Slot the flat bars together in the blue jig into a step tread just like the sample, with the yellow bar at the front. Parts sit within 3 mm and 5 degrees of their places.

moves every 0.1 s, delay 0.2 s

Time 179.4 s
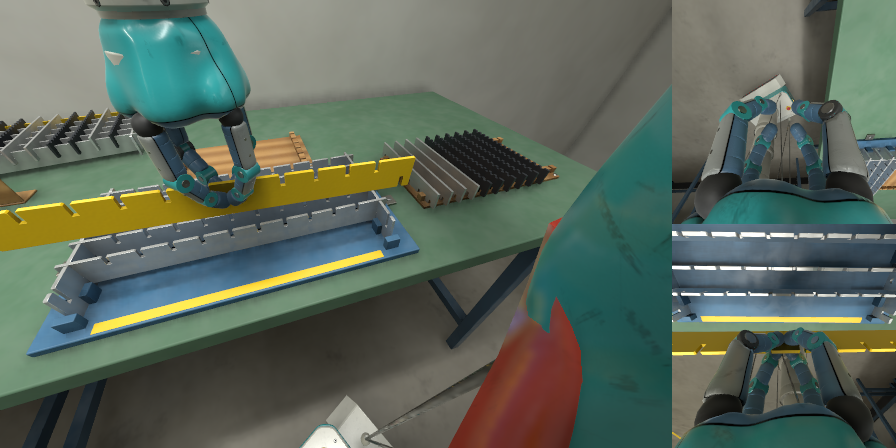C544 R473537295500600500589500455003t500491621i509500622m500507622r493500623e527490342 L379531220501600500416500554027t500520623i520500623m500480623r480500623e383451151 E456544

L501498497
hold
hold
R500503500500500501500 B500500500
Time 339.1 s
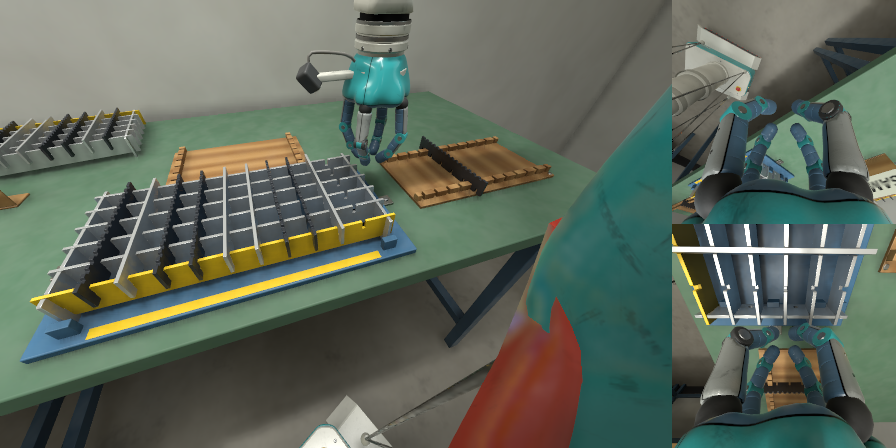C544 R514547336499600500544500590019t500484623i516500623m500516623r484500623e586479342 L379531220500600500410500456027t500521623i520500623m500480623r480500623e384441157 E456544

R553500529
R551501527
R545502524
R537503519
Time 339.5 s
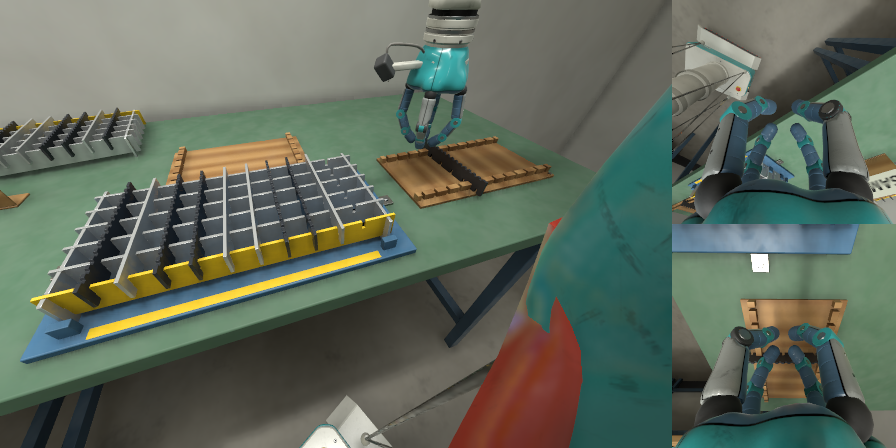C544 R537547348500600501544500590019t500484623i516500623m500516623r484500623e602464333 L379531220500600500410500456027t500521623i520500623m500480623r480500623e383441157 E456544

R525504513
R515504508
R508502504
hold
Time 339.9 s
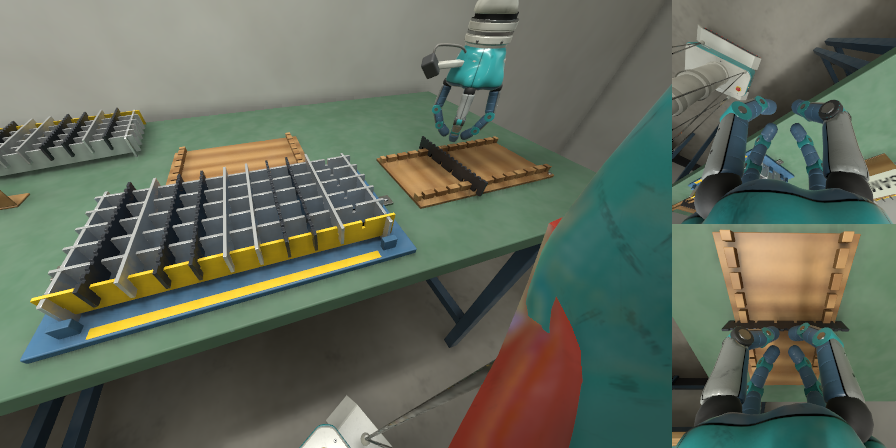C544 R553549357500600501544500590019t500484623i516500623m500516623r484500623e607455328 L379531220500600500410500456027t500521623i520500623m500480623r480500623e383441157 E456544

hold
hold
R500506499499500500500
R499514499
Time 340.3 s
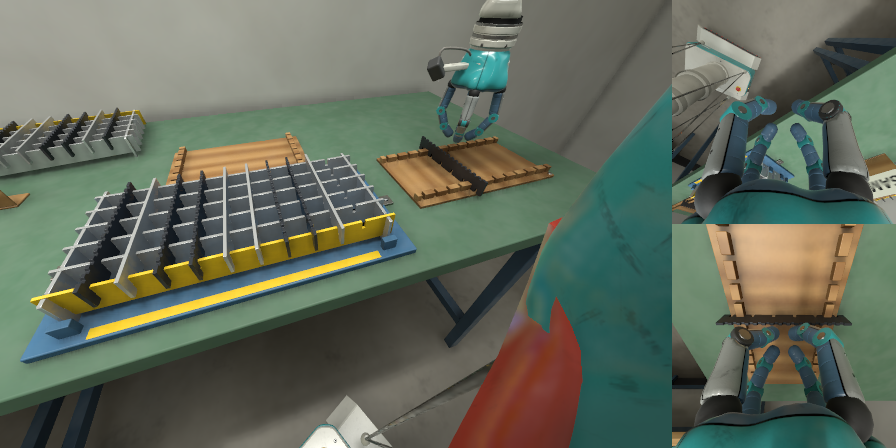C544 R555550358500600501544499590019t500484623i516500623m500516623r484500623e607455327 L379531220500600500410500456027t500521623i520500623m500480623r480500623e384441157 E456544

R500521499
R500524500
R500520500
R500513499t500505500i495500500m500496500r504500500
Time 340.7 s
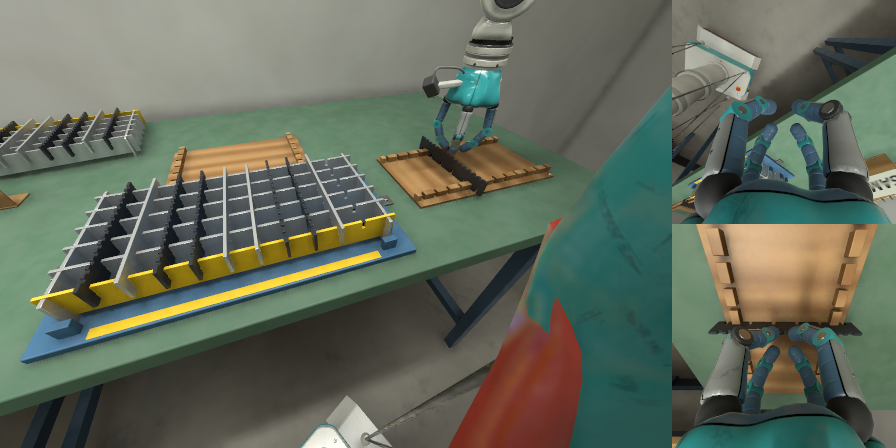C544 R555557358500600500544500590019t500484623i516500623m500516623r484500623e607459329 L379531220500600500410500456027t500521623i520500623m500480623r480500623e384441157 E456544

R501506499m500495500r505500500
Rt500506500i494500500m500495500r505500500
R500499500t500506500i494500500m500494500r505500500
Rt500505500i494500500m500494500r505500500
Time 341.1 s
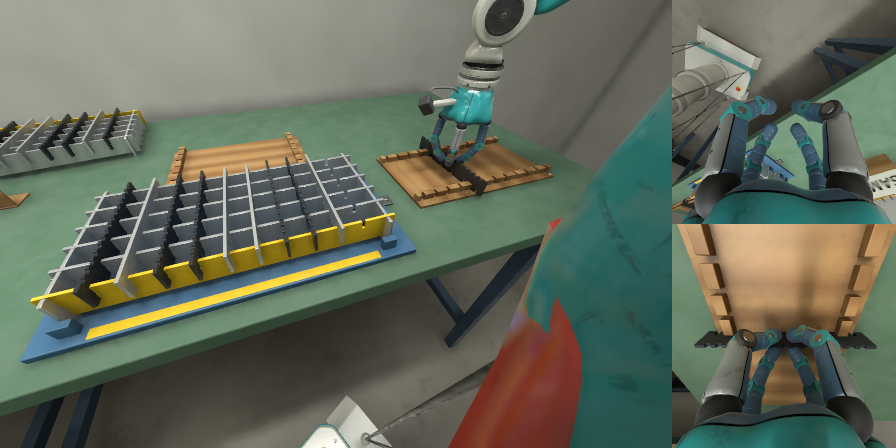C544 R555562358500600500544500590012t500488623i513500624m500513623r487500623e606464330 L379531220500600500410500456027t500521623i520500623m500480623r480500623e384441157 E456544

Rt500500499m500499500r501500500
Rt500508495i488500493m500488493r512500493
Rt500515490i479500485m500478485r522500486
R500498500t500520486i472500477m500472478r528500478
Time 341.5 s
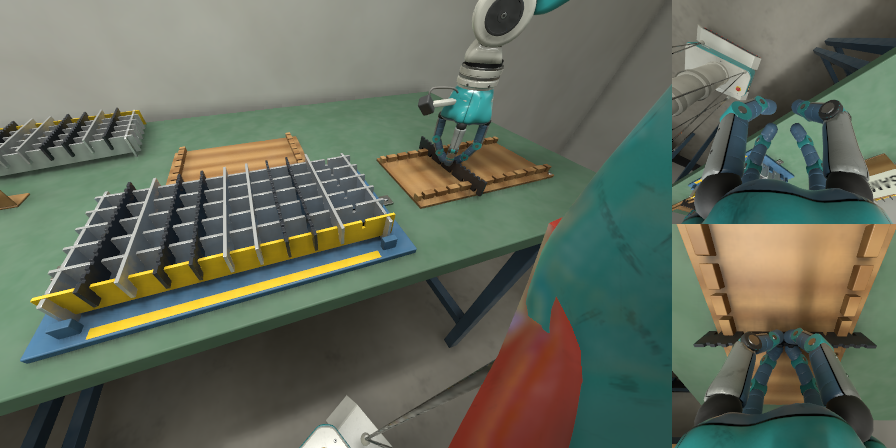C544 R554562358500600500544500590008t500490624i509500625m500511624r489500624e606464330 L379531220500600500410500456027t500521623i520500623m500480623r480500623e384441157 E456544

R500493500t500519487r526500480
R499486499t500518488i474500480m500474480
R492479494
R483475489
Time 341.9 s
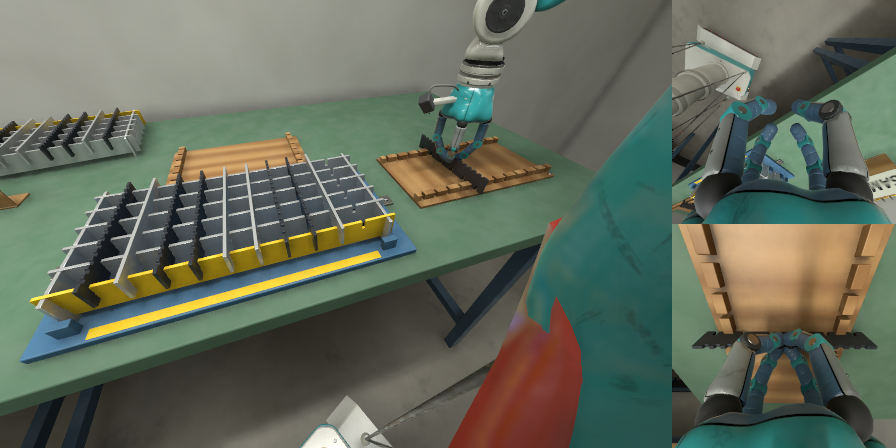C544 R554561358500600500544500590003t500493622i507500623m500509623r491500622e606464330 L379530220500600500410500456027t500521623i520500623m500480623r480500623e383441157 E456544

R471476483501500500500
R460478476502501500500
R453481472e485515514
R451483471502500501500e477518518
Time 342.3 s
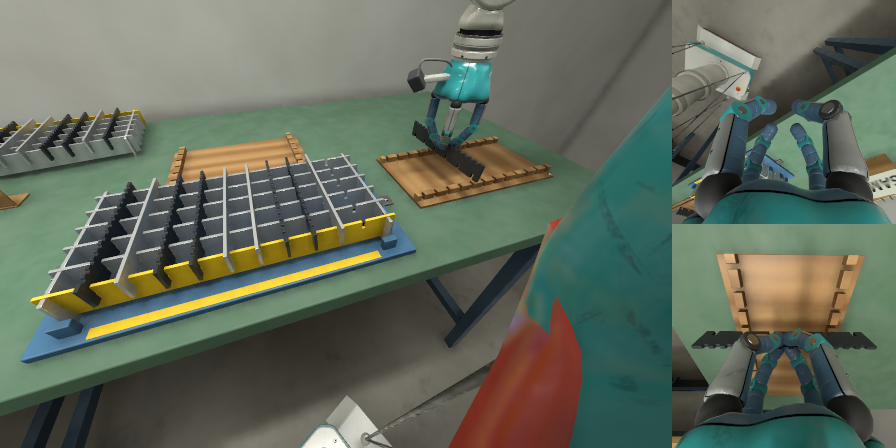C544 R545551352500600501544499590003t500493622i507500623m500509623r491500622e605461330 L379531220500600500410500456027t500521623i520500623m500480623r480500623e383441157 E456544

R450485470e473526520
R451487470502500501500e464529521
R451491470
R453493471502500501500
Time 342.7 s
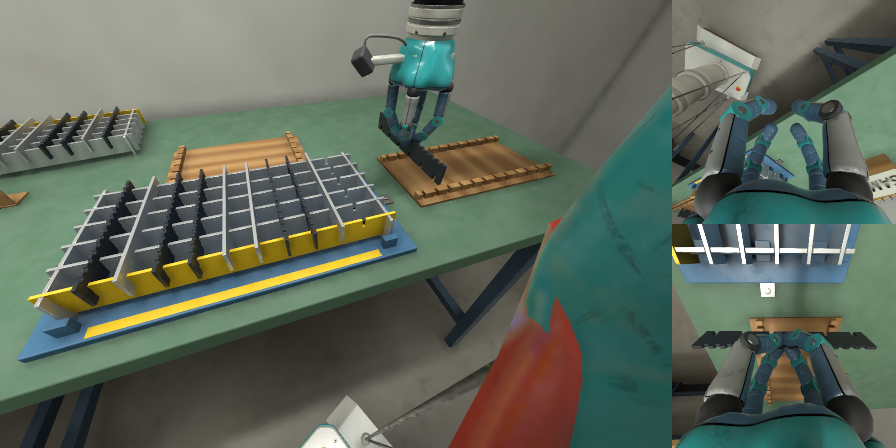C544 R524544340499600503545497589003t500493622i507500623m500509623r491500622e597468337 L379530220500600500410500456027t500521623i520500623m500480623r480500623e384440157 E456544

R459497475
R468501480501500501500
R479506486
R489508492
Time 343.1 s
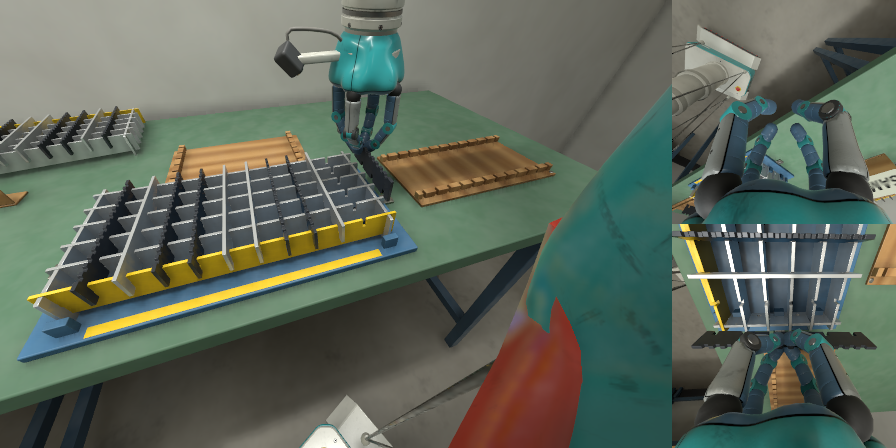C544 R505542328498600506545496589003t500493622i507500623m500509623r491500622e578480345 L379530220500600500410500456027t500521623i520500623m500480623r480500623e384440157 E456544

R496505497
hold
hold
hold
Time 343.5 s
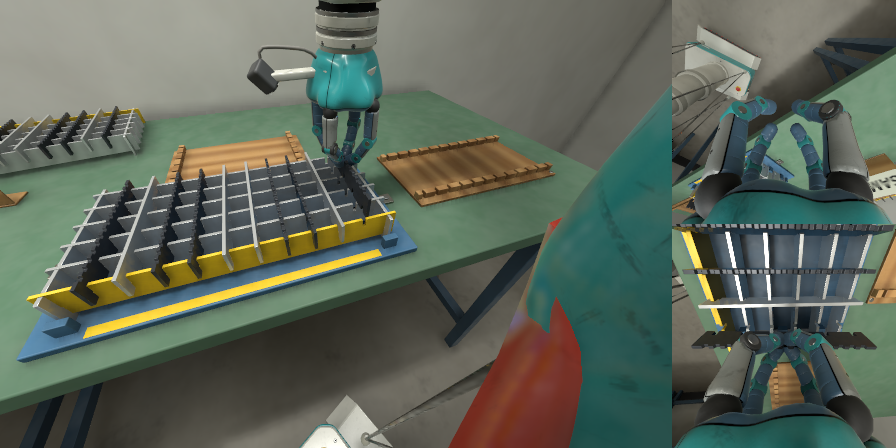C544 R500545325498600506545496589003t500493622i507500623m500509623r491500622e570486346 L379530220500600500410500456027t500521623i520500623m500480623r480500623e384441157 E456544

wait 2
R501501500t500517489i474500479
R500503500
R500504500
R500504500
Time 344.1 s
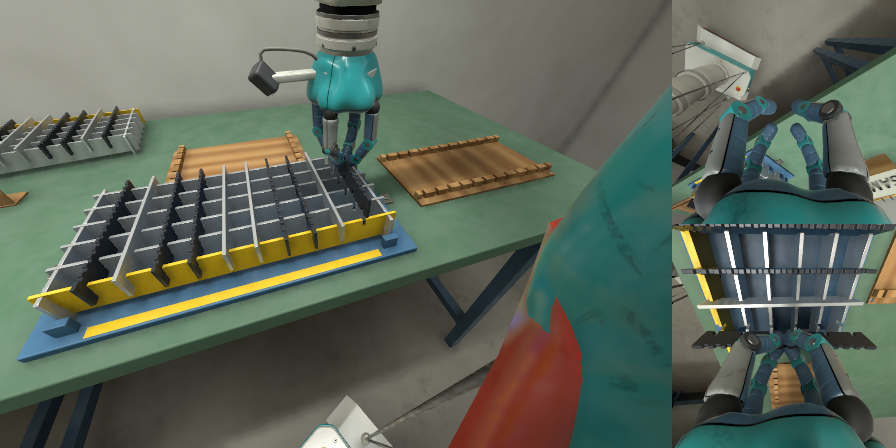C544 R501545326498600506545496589003t500493622i507500623m500509623r491500622e570486346 L379530220500600500410500456027t500521623i520500623m500480623r480500623e384441157 E456544

R500505500
R502504499500499501500
R504502498
R503502499
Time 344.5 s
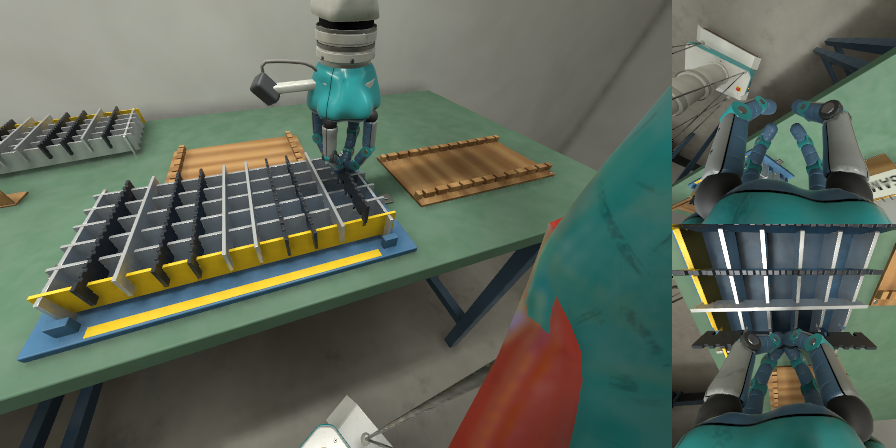C544 R500548326498600506545496589003t500493622i507500623m500509623r491500622e570487346 L379530220500600500410500456027t500521623i520500623m500480623r480500623e384441157 E456544

R500502500
R497502500
R499502500
R502502499
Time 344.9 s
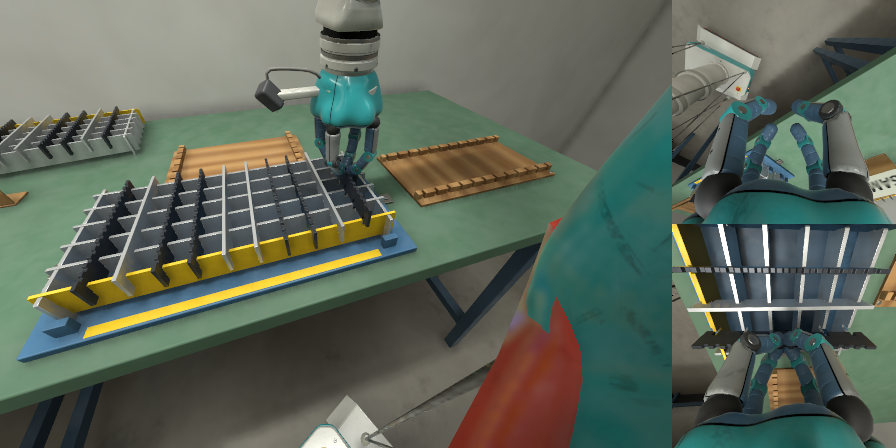C544 R501549326497600506544496590003t500493622i507500623m500509623r491500622e571488345 L379530220500600500410500456027t500521623i520500623m500480623r480500623e384441157 E456544

R503502498
R501502499
R498503500
R498503500
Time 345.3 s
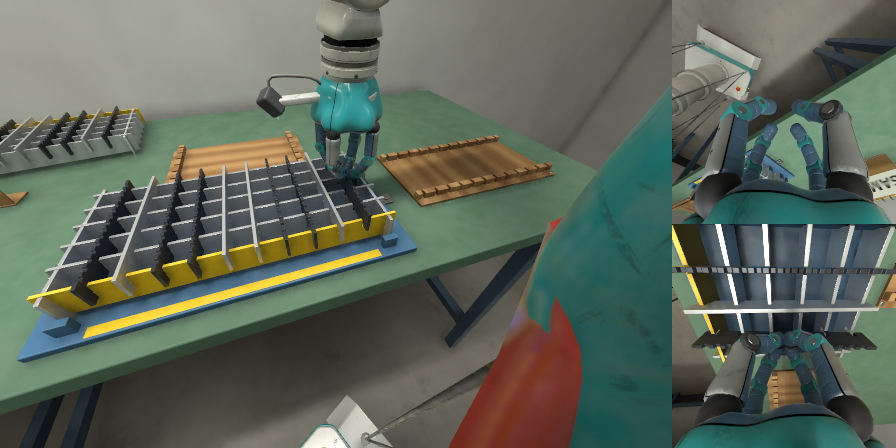C544 R501551326497600506544496590003t500493622i507500623m500509623r491500622e571489345 L379530220500600500410500456027t500521623i520500623m500480623r480500623e384441157 E456544

R501502500499500499500
R503502500498500499500
R502503500497501499500
R501503501497501499500
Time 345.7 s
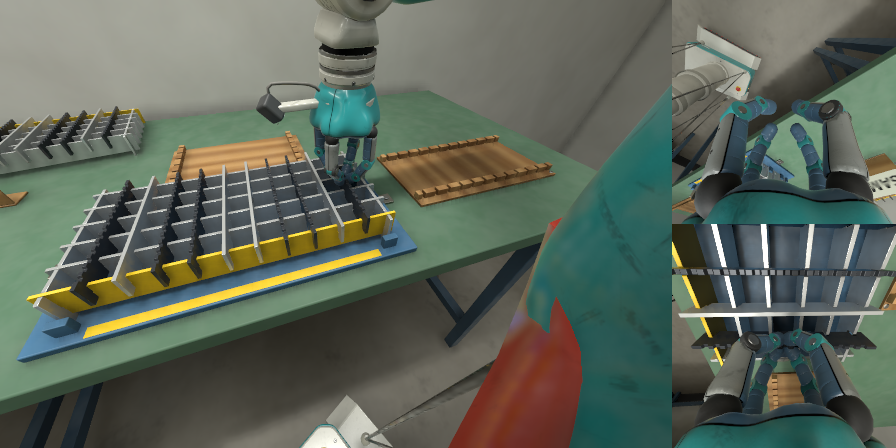C544 R501552326498600505544497590003t500493622i507500623m500509623r491500622e571490345 L379530220500600500410500456027t500521623i520500623m500480623r480500623e384441157 E456544

R500504501497500499500t500515490i475500481m499476482r523500483
R500502501497500499500t500507496i488500492m500488493r511500493
Rt500499500i501500500m500501500r499500500
R500498500500500500500t500498500i502500500m500502500r498500500
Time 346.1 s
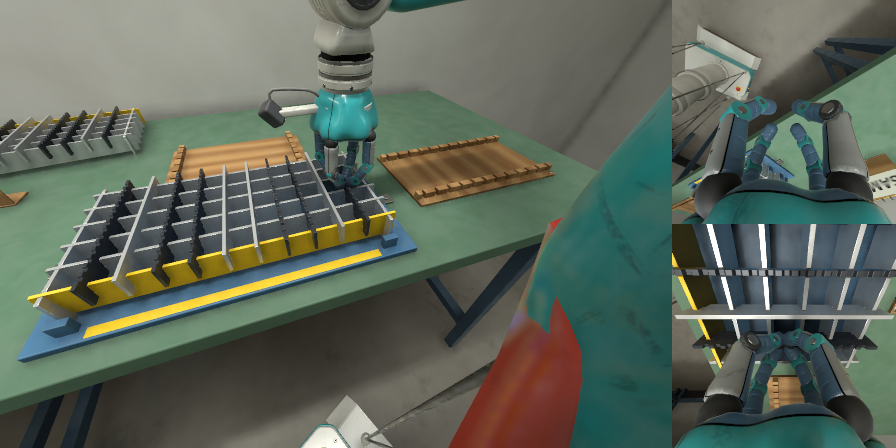C544 R501554326499600500544500590003t500493622i507500623m500509622r491500622e571490345 L379530220500600500410500456027t500521623i520500623m500480623r480500623e384441157 E456544

Rt500497500i503500500m500503500r498500500
Rt500497500i503500500m500503500r498500500
hold
Rt500499500i501500500m500501500
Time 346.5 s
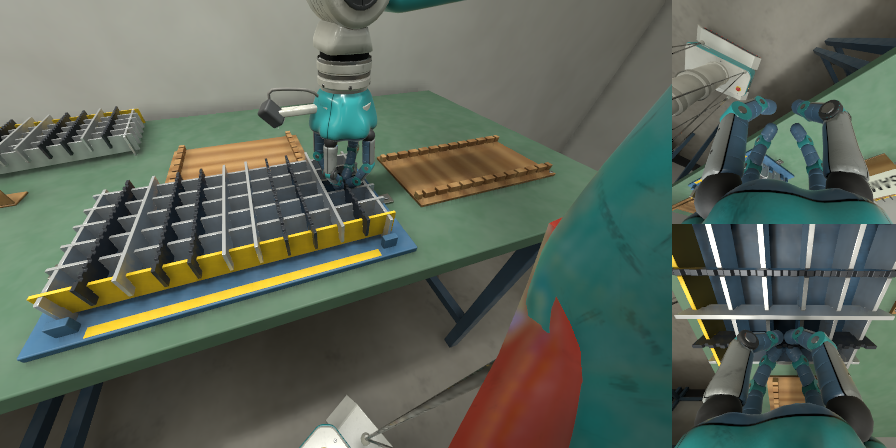C544 R501554326500600499544501590009t500489623i511500623m500512623r488500623e571490345 L379530220500600500410500456027t500521623i520500623m500480623r480500623e384441157 E456544

R501498499t500491500i508500500m500508500r491500500
R501496499t500493501i503500500m500505500r494500500
R500492499t500486501i510500500m500514500r485500500
R501487499t500482501i513500501m500515501r483500501
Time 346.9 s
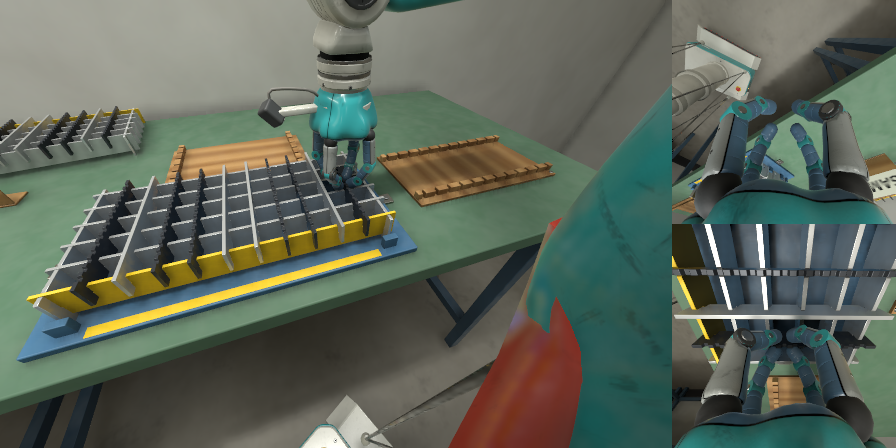C544 R501554326499600500544501590014t500487621i514500623m500514622r487500622e571490345 L379530220500600500410500456027t500521623i520500623m500480623r480500623e384441157 E456544

R505480503500502500500t500487500i511500500m500509500r490500500
R510473508500504500500t500497500r497500501
R516466513500507500500
R521461516500509499500t500503500i501500500m500499500
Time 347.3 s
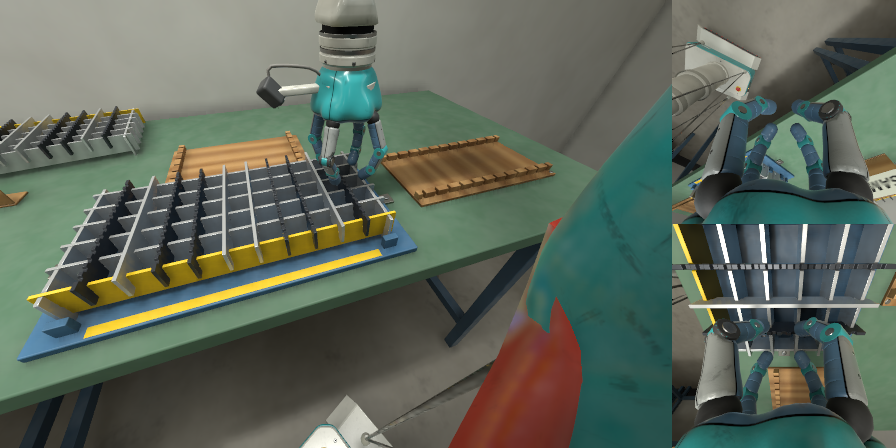C544 R502548327499600499546501589044t500470623i525500623m500527623r472500623e572487345 L379530220500600500410500456027t500521623i520500623m500480623r480500623e384441157 E456544

R522462517501510499500t500502500
R520468515501509500500
R516477512500507500500
R511486509500505500500
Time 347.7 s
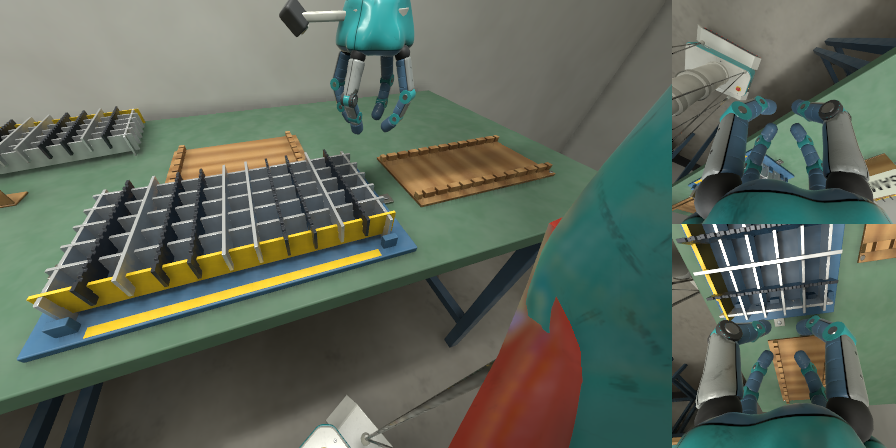C544 R510532334500600500557500582041t500473623i527500623m500527623r473500623e581475344 L379530220500600500410500456027t500521623i520500623m500480623r480500623e384441157 E456544

R506492505
hold
hold
hold
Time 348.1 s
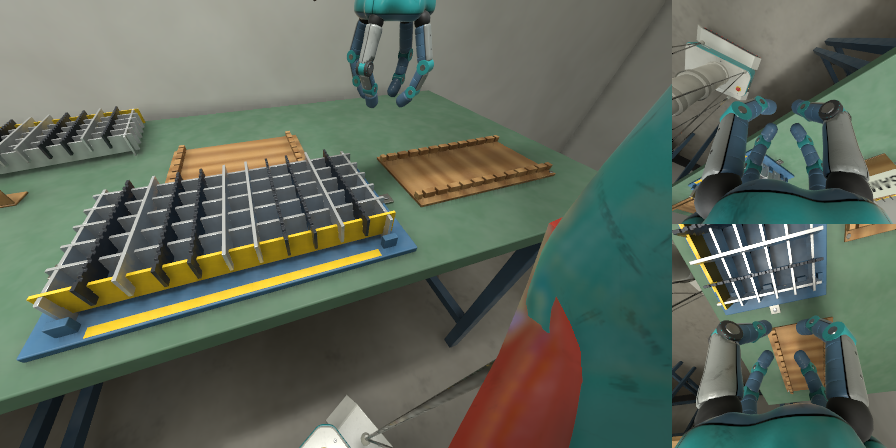C544 R514527337500600500562500579040t500473623i527500623m500526623r473500623e587469342 L379530220500600500410500456027t500521623i520500623m500480623r480500623e384441157 E456544

hold
hold
hold
hold
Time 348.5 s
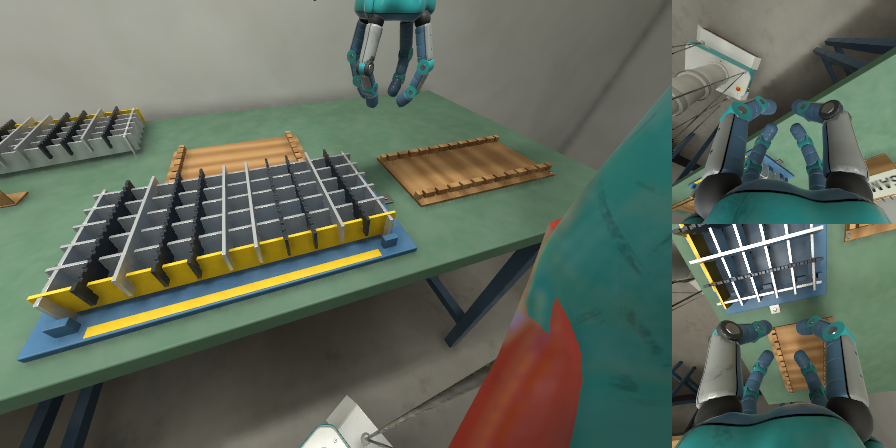C544 R514527337500600500562500579040t500473623i527500623m500526623r473500623e587469342 L379530220500600500410500456027t500521623i520500623m500480623r480500623e384441157 E456544

hold
hold
hold
hold
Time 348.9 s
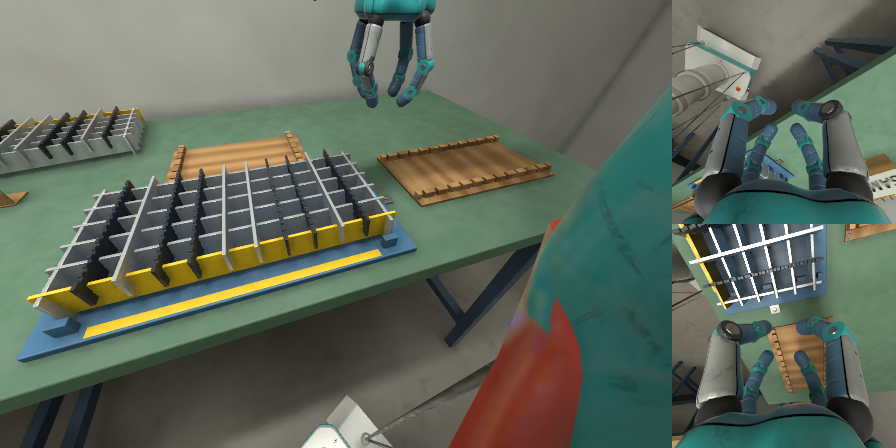C544 R514527337500600500562500579040t500473623i527500623m500526623r473500623e587469342 L379530220500600500410500456027t500521623i520500623m500480623r480500623e384441157 E456544

done
